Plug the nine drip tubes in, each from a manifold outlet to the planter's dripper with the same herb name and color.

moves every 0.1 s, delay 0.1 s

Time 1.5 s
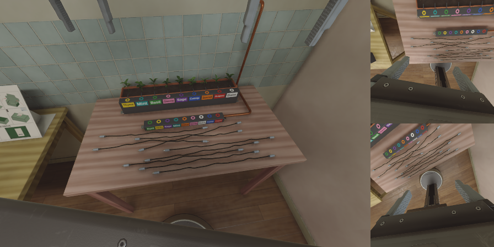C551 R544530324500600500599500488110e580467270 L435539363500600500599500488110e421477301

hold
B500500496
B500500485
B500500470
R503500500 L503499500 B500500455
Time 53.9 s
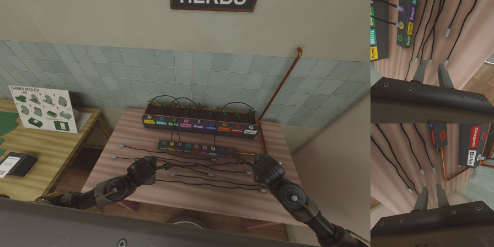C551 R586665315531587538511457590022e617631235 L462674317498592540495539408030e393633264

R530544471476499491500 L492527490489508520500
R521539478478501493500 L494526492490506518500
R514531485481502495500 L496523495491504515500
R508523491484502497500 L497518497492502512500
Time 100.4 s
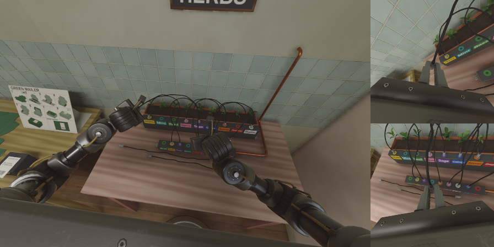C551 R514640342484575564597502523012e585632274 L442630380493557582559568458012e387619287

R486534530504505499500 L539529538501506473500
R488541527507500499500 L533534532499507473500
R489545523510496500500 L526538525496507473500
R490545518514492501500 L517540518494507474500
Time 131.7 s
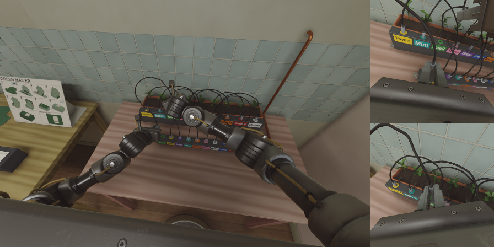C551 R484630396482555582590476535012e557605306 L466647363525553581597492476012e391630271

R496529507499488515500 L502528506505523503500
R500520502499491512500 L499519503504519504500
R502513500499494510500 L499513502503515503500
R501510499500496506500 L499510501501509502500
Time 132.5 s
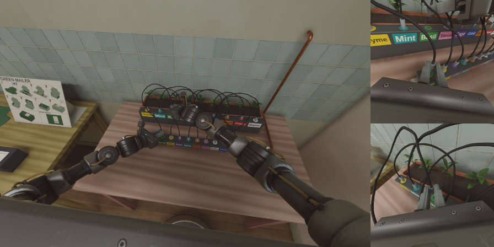C551 R482647399452547574584500554012e560612301 L468663366553547570580500440012e383623275

R500500499
L500500500
R500505499 L500505500501500500500
R499512498 L500511499
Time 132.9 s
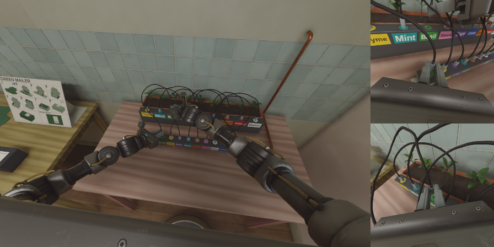C551 R482647399452547574584500554012e559612301 L468663366553547571580500440012e383623275

R499515498 L500513499
R500511499 L501509500
R500507500 L501507500
R501506500 L500506499
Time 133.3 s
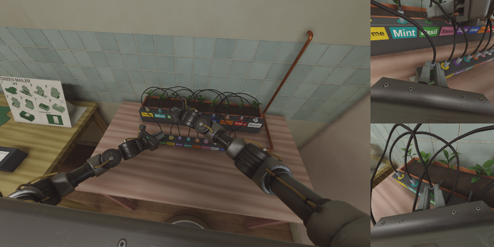C551 R481652399452547574584500555012e558613300 L468668366553547571580500440012e385625274

R501506500499501500500 L499506499499500501500
R501509500498501499500 L499508500
R501511501 L499510500498500501500
R502514502497500498500 L498513500497500502500
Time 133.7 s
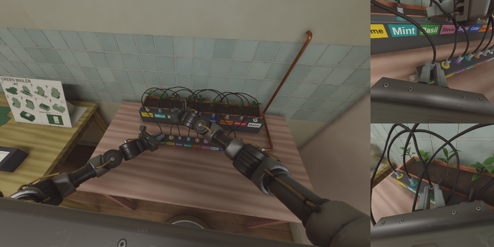C551 R481654400452547575584500554012e556613301 L468669367553546571580500440012e385625274

R502517502 L498515500
R502518501 L498517500496500503500
R502520502496500497500 L498519500
R502522502 L497521500495500503500
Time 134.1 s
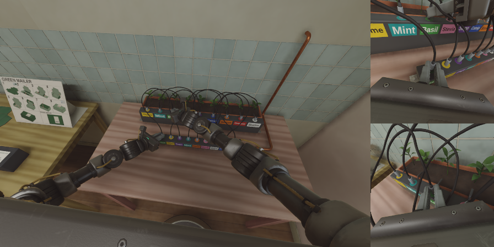C551 R481654401452546575584500554012e555613302 L467670368553546571580501440012e386626276

R503524502 L497523500
R503526502494500497500 L497524500494500504500
R503527503 L497525500
R503526503494501496500 L497526500493500504500
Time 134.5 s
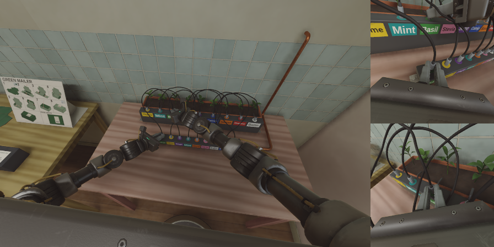C551 R481656402452546574584500554012e554612303 L467671368553546571580501440012e386626276

L497522500
hold
R503524503494500496500
hold
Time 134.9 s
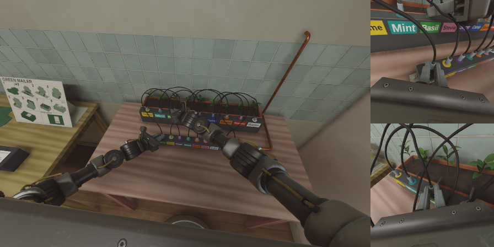C551 R481656402452546575584500554012e553612303 L467672368553546571580500440012e386626276

hold
R502518502495500497500 L497517500496500503500
R502513501497500498500 L498511500497500502500
R501507500498500499500 L499506500498500501500
R500502499499501500500 L500501500500500501500
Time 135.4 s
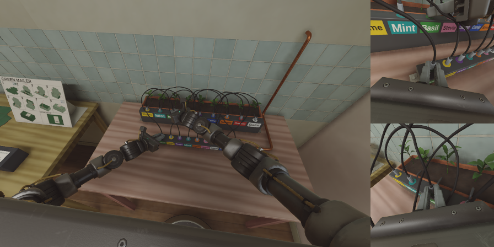C551 R481655400452546575584500554012e555613301 L467671367553546571580500440012e386626274

R500500499500500500500 L500499500
R500498499 L500498500501500500500
hold
hold
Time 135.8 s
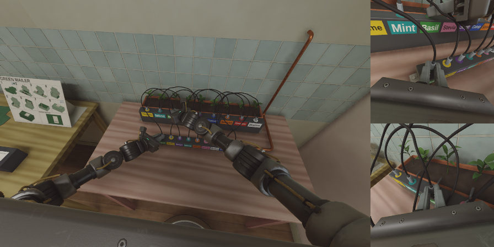C551 R481655399452547575584500554012e556614299 L468671365553546571580501440012e386626272

R500498499501500501515 L500498500501499500515
Le498498502
R500498499500500500500
hold
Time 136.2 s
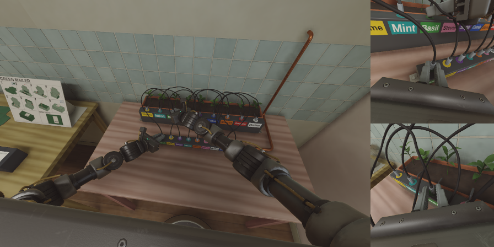C551 R481654399452545575584500554027e556614299 L468671366552546572581501441018e386626273

R500500499 L500501499
R501493498500500502500 L499497498498498501500
R502482496501499505500 L498490496496495502500
R504469493501498508500e522503499 L497482493494491503500
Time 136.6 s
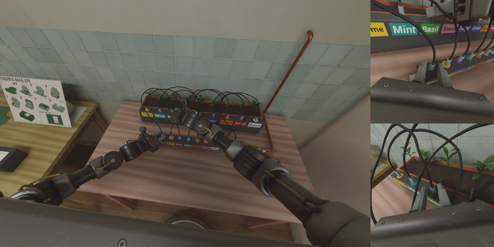C551 R481653398452546575584501554027e558614299 L468670365551547572581501442027e386625273

R506458490501498510500e527503498 L495476492493488503500
R510451487501498511500e529504496 L493471491492487503500
R513450483501497511500 L491467489492486503500
R518451479501497510500 L489465489493487503500
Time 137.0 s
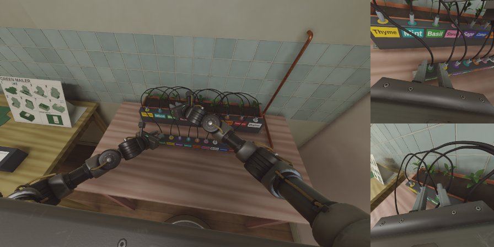C551 R484636394444537574582512556027e568616298 L465660362537556574590499455027e384624273

R522456476501498508500 L489466490494489502500
R523465476501499506500 L489470492497491501500
R523474477500500504500 L489475493499494500500
R525481476 L489478493500496499500
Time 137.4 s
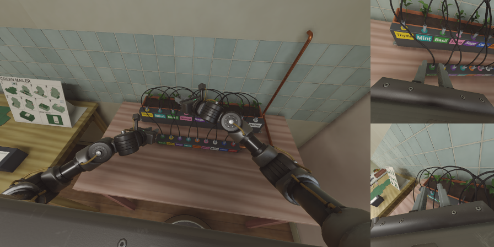C551 R493617385438529573578521558027e582619293 L460645358523563574596499472027e382621278

R529484473500500500500e534500488 L487478494501498498500
R535489468500500498500 L485478493502500497500
R541493463500501496500 L484479491503502496500e478485488
R543499461499501494500 L484482490505505496500e478496467
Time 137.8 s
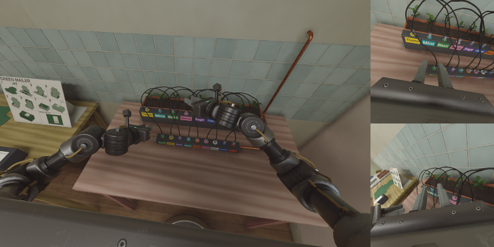C551 R506610373438529573579521558027e596619288 L455635355522561576597496475027e376613282

R542504460499502492500 L484485490507507496500
R542509461499502491500 L482488492508509497500
R541513461499502490500 L482491492509511497500
R537515465498502490500 L484496491508513498500
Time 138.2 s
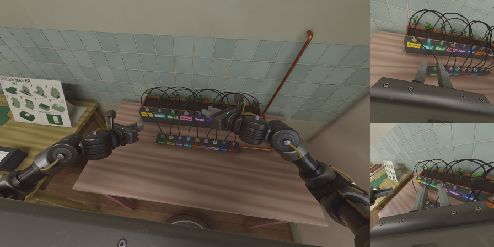C551 R524611356444536575582513555027e615617278 L448629351533552579593493465027e367611266

R531514469499501491500 L486501490507513500500
R522512475499501493500 L489505490505512501500
R514508482499501495500 L492508491503511503500
R508505489499500496500 L494508493501508503500
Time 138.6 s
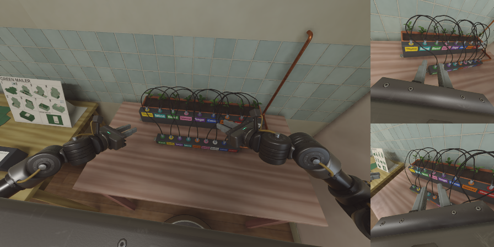C551 R538616342451544575584503554027e627613267 L442629346548544576585497448027e358603253

R503503494 L496506495500505502500
hold
L500501499
hold
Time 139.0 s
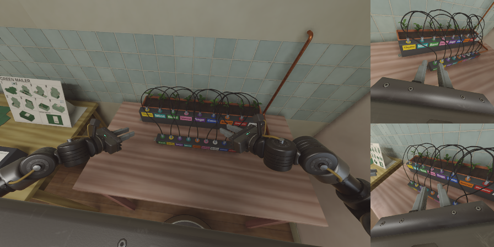C551 R540617339452546575584500553027e630611265 L440631344553545572580501440027e355599251

hold
hold
hold
hold
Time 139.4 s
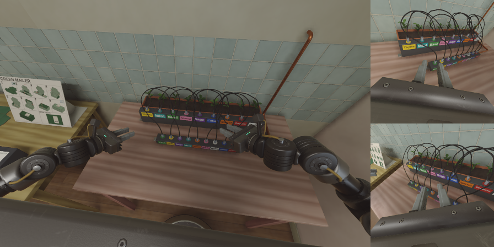C551 R540617339452546575584500554027e630611265 L440631344553545572580500440027e355599251

hold
hold
hold
hold
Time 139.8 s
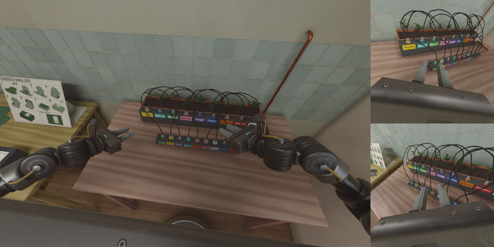C551 R540617339452546575584500554027e630611266 L440631344553545572580500440027e355599251

done
